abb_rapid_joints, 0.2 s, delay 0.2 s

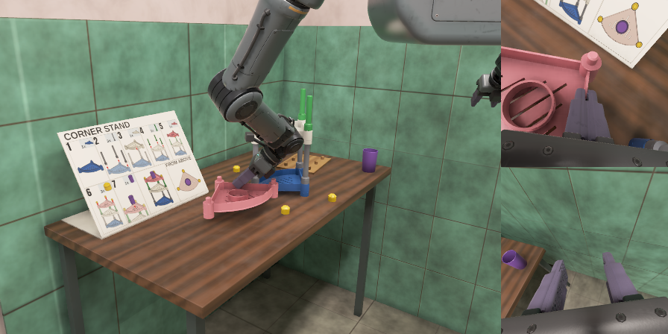R joints 83 75 -114 111 -13 -45 -67, 562 -432 1039, 76 -20 -62, -26 -97 0, 48. L joints 27 28 -58 68 -7 -89 -50, 499 357 800, 14 70 -69, 98 -19 1, 2. Torso joints 622. Base. Camera -702 424 1245, 95 -8 -31, -8 -100 1
T_ROB_R: MoveAbsJ [82.9,74.9,-114.1,110.9,-13.5,-44.9,-66.7], vmax, fine, tool0;
T_ROB_R: g_MoveTo 48.2;
T_ROB_L: MoveAbsJ [27.4,27.7,-58.1,67.9,-6.7,-89.1,-50.4], vmax, fine, tool0;
T_ROB_L: g_MoveTo 2.4;
Set_torso [622.3];
Set_base [0.0,0.0,0.0];

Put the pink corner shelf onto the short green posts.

T_ROB_R: MoveAbsJ [82.9,74.8,-114.1,110.9,-13.5,-45.0,-66.7], vmax, fine, tool0;
T_ROB_L: MoveAbsJ [27.6,39.2,-62.8,86.5,-11.7,-87.2,-54.2], vmax, fine, tool0;
T_ROB_L: g_MoveTo 0.2;
